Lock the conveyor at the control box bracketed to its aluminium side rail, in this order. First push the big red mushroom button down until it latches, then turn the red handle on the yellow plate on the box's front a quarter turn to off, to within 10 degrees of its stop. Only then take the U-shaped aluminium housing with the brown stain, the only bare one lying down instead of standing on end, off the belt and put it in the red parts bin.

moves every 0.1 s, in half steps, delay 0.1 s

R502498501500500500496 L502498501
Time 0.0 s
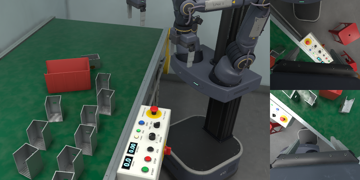C534 R498633602500600500448500586110e548577662 L544643519500600500552500415110e621577530

R505504493500502500500 L503504499504496502500
R508514482500506500489 L504514495508492501494
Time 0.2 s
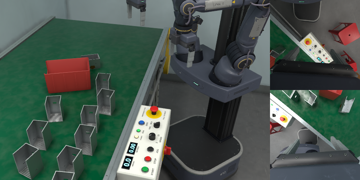C534 R498633601500600500449500586109e547577662 L544643519500600501553501415110e621577530

R511524470500508500500 L507528488514486502500
R512532462500510500493 L510540482523480503490
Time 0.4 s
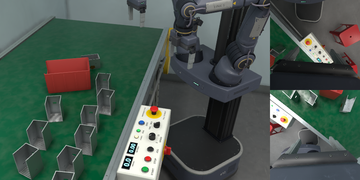C534 R499636598501600500451500587099e546577660 L544646518499600506557505418106e621577530

R513536458500512500500 L511546479526474505500
R516536457499514502494 L509548478528474505496
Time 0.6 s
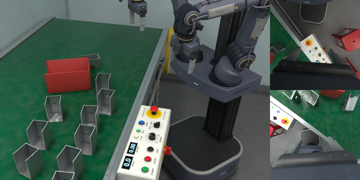C534 R500640593501600500456500590092e544577657 L545652515496599516564514425100e621577528

R515534459499512502500 L509546480528474505500
R516534457498512499493 L509548480528474505496
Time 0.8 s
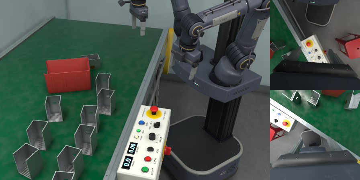C534 R502644589500600500460500592086e543577655 L546657513493596526571523434096e620578526

R513534458498512499500 L507546479526474505500
R513536458500514500493 L509548478528474505496
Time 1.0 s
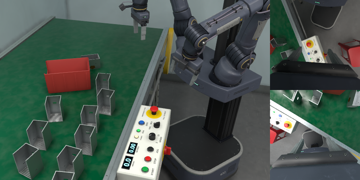C534 R503648584500600500464500593079e541577651 L547662510488593535577531444092e618579524

R513534458500512500500 L509546478528474505500
R516534457500512500493 L507544477526474505496
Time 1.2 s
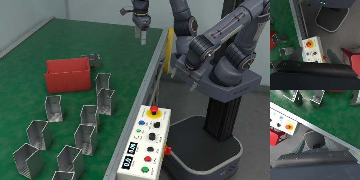C534 R504652579500600500469500595072e539578647 L547668508482588543581538455088e616581521

R513534458500512500500 L507544479526474505500
R513534460497512501493 L507544479526474505496
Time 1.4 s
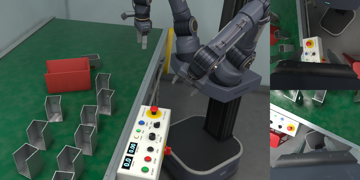C534 R505655575500600501472499596065e538578645 L548671506478585548583542464084e615582520

R513534458497514501500 L507546477528474505500
R515536459500514500494 L506544476528474505496
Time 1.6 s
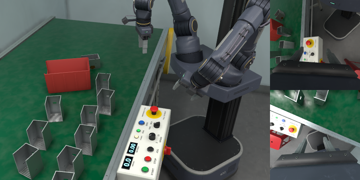C534 R507660570500600500478500598058e536579639 L549677503470577556586547480080e613586513

R513536458500512500500 L506544474528474505500
R513534460500512500493 L506544476526474505496
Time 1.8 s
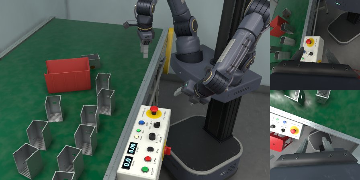C534 R508664565500600500483500599052e534580634 L549682500463570560586550494076e611589508

R513534458498512499500 L506544476527474503500
R513534458498512499493 L506542476526474505496
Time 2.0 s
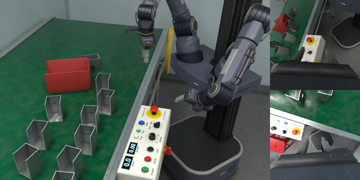C534 R510667560500600500488500599045e533582630 L550687497456564563586551508072e609594503

R513534458499512502500 L506544474528474505500
R513534458499512502493 L505544472528474505496
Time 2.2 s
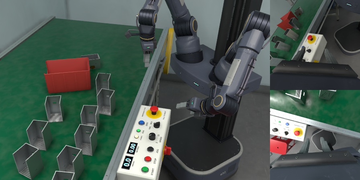C534 R511671555500600500492500600038e533583625 L550692494448556565583551522068e609599497

R513534460500512500500 L505542474526474505500
R513534460498514499494 L506542474526474505496
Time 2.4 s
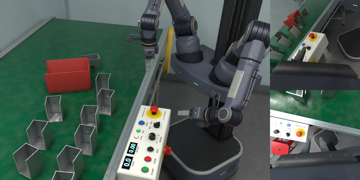C534 R512674551500600500496500600031e532584622 L551696491443550565580550532064e609603495

R513534460498514499500 L506542474526474505500
R513534460500512500493 L505544472528474505496
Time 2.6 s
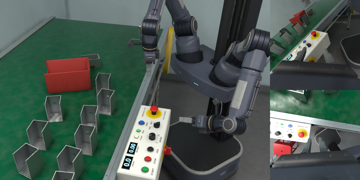C534 R514679546500600500502500600025e532587614 L551702488434540564574547548060e610612488

R513536458500512500500 L503544471529474503500
R515536459500512500493 L503544473529474503496
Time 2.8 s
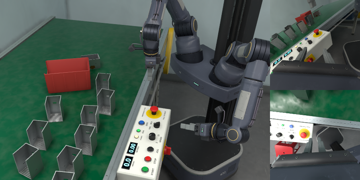C534 R515683541500600501507499600018e532590609 L552707484428532561569542559056e611619483

R514534461497512501500 L501544477526474505500
R513534460497512501496 L500544480526474505497
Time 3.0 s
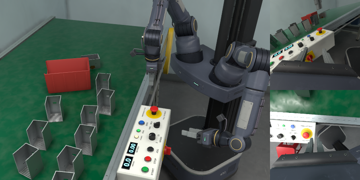C534 R516687536500600500511500599011e532592604 L552712481421525556562536570052e613627480

R513534460500512500500 L496544483526474505500
R513536458500512500495 L495546485528472505497
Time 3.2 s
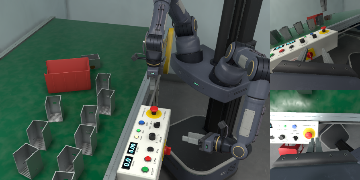C534 R518691531500600500516500599004e533595599 L551717479416518551554530579049e614634477

R512532462500512500500 L493546486528472505500
R511524470498510499500 L492546488526474505497
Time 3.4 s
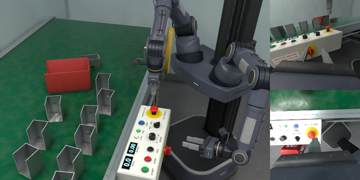C534 R519695527500600501520499598000e534599594 L551722477411511543545521587046e616642475

R505516483497506501500 L489548491527474503500
R502506494 L487548495527474503500
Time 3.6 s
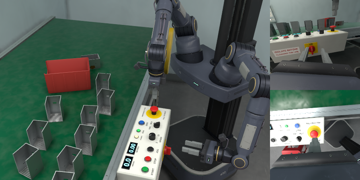C534 R520697524500600500523500597000e534601592 L549728476407506535536513593043e617649474

L488540497523478503500
L489530500516484503500
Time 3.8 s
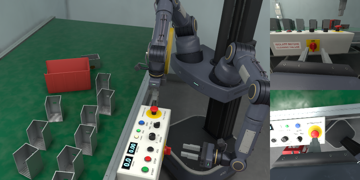C534 R520697524500600500523500597000e534601592 L548733476404502528528504596043e619656474

L494518500510490502500
hold
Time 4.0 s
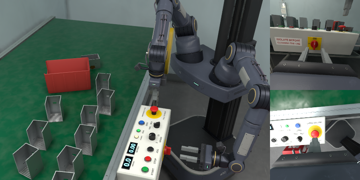C534 R520697524500600500523500597000e534601592 L547735475403500524524500597043e619659474

hold
hold
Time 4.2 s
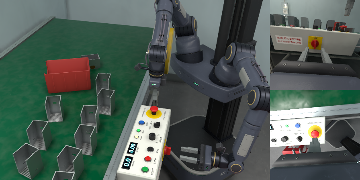C534 R520697524500600500523500597000e534601592 L547735475403500523523500597043e619659474

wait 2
R500496504 L500496504
hold
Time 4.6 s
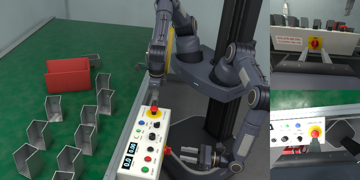C534 R520697524500600500523500597000e534600592 L547735475403500523523500597043e619659474

hold
hold
R501514503
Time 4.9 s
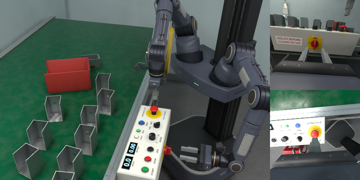C534 R520697524500600500523500597000e534600592 L547735476403500523523500597043e619659474

R501530503
R500544504
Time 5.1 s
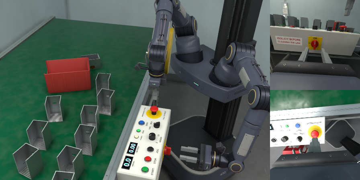C534 R520699524500600500523500597000e534602591 L547735476403500523523500597043e619659474

R500548504
R501544503
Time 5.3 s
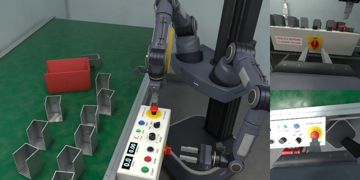C534 R520704525500600500523500597000e533604589 L547735476403500523523500597043e619659474

R501536503
R501530503
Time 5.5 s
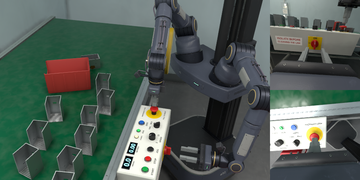C534 R520709525500600500523500597000e533606588 L547735476403500523523500597043e619659474

R501526503
R501520503
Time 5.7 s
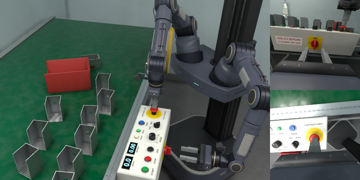C534 R520712525500600500523500597000e533607587 L547735476403500523523500597043e619659474

L499498502
hold
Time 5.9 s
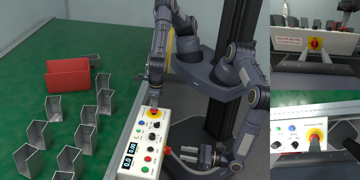C534 R520712525499600500523501597000e533607587 L547735476403500523523500597043e619659474

hold
R501492503e492502503
R501468503501500498510
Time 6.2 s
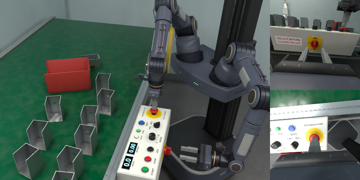C534 R520712525499600500523500597000e532607587 L547735476403500523523500597043e619659474

R499428502500498500508
R500400504500494500516 L500496504500500500495
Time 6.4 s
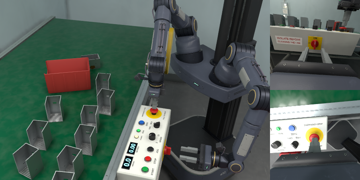C534 R520707525500600500523500597000e532604590 L547735475403500523523500597043e619659474

R500388506500490500500 L486496507
R494394515500488500526 L468498510500500500490
